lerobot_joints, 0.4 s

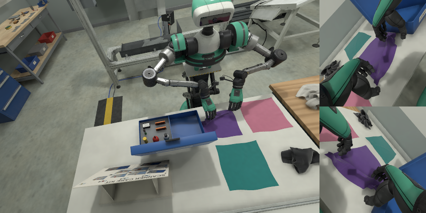R joints 87 50 -98 127 -134 68 -112, 422 -78 916, -6 -3 -100, 95 30 -6, 60, tips 15 9 124, 21 84 125, 4 84 125, -13 84 122, -27 87 109. L joints 54 53 -67 133 40 -77 52, 388 86 911, -7 2 -100, -92 38 7, 45, tips 15 -17 124, 21 -77 125, 4 -77 125, -13 -77 122, -27 -79 109. Torso joints 280. Base. Camera 974 -364 1781, -62 -4 -78, 12 98 -14
{"right_j1.pos": 87.3, "right_j2.pos": 50.4, "right_j3.pos": -97.6, "right_j4.pos": 127.0, "right_j5.pos": -133.7, "right_j6.pos": 68.3, "right_j7.pos": -111.5, "right_grip.pos": 62, "right_thumb_x.pos": 14.8, "right_thumb_y.pos": 9.3, "right_thumb_z.pos": 124.4, "right_index_x.pos": 20.8, "right_index_y.pos": 84.2, "right_index_z.pos": 125.3, "right_middle_x.pos": 4.0, "right_middle_y.pos": 84.3, "right_middle_z.pos": 125.2, "right_ring_x.pos": -12.5, "right_ring_y.pos": 84.5, "right_ring_z.pos": 121.7, "right_little_x.pos": -27.5, "right_little_y.pos": 87.0, "right_little_z.pos": 109.2, "left_j1.pos": 53.8, "left_j2.pos": 53.4, "left_j3.pos": -66.5, "left_j4.pos": 133.5, "left_j5.pos": 39.7, "left_j6.pos": -76.9, "left_j7.pos": 52.5, "left_grip.pos": 47, "left_thumb_x.pos": 14.7, "left_thumb_y.pos": -16.9, "left_thumb_z.pos": 124.2, "left_index_x.pos": 21.0, "left_index_y.pos": -76.7, "left_index_z.pos": 125.5, "left_middle_x.pos": 4.0, "left_middle_y.pos": -77.0, "left_middle_z.pos": 125.2, "left_ring_x.pos": -12.5, "left_ring_y.pos": -77.3, "left_ring_z.pos": 121.6, "left_little_x.pos": -27.1, "left_little_y.pos": -79.4, "left_little_z.pos": 109.2, "t1.pos": 280.3, "forward.pos": 0.0, "left.pos": 0.0, "turn_left.pos": 0.0}

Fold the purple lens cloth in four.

{"right_j1.pos": 90.2, "right_j2.pos": 48.9, "right_j3.pos": -96.9, "right_j4.pos": 126.3, "right_j5.pos": -124.4, "right_j6.pos": 71.3, "right_j7.pos": -113.7, "right_grip.pos": 62, "right_thumb_x.pos": 14.8, "right_thumb_y.pos": 9.0, "right_thumb_z.pos": 124.4, "right_index_x.pos": 21.3, "right_index_y.pos": 84.2, "right_index_z.pos": 125.3, "right_middle_x.pos": 4.0, "right_middle_y.pos": 84.7, "right_middle_z.pos": 125.1, "right_ring_x.pos": -13.2, "right_ring_y.pos": 84.0, "right_ring_z.pos": 122.2, "right_little_x.pos": -27.6, "right_little_y.pos": 86.4, "right_little_z.pos": 109.3, "left_j1.pos": 56.2, "left_j2.pos": 50.3, "left_j3.pos": -65.6, "left_j4.pos": 131.9, "left_j5.pos": 45.2, "left_j6.pos": -83.5, "left_j7.pos": 53.2, "left_grip.pos": 47, "left_thumb_x.pos": 14.7, "left_thumb_y.pos": -16.1, "left_thumb_z.pos": 124.3, "left_index_x.pos": 21.0, "left_index_y.pos": -76.7, "left_index_z.pos": 125.5, "left_middle_x.pos": 3.9, "left_middle_y.pos": -77.1, "left_middle_z.pos": 125.1, "left_ring_x.pos": -12.8, "left_ring_y.pos": -77.5, "left_ring_z.pos": 121.2, "left_little_x.pos": -27.1, "left_little_y.pos": -79.1, "left_little_z.pos": 109.4, "t1.pos": 279.3, "forward.pos": 0.1, "left.pos": 0.0, "turn_left.pos": 0.0}
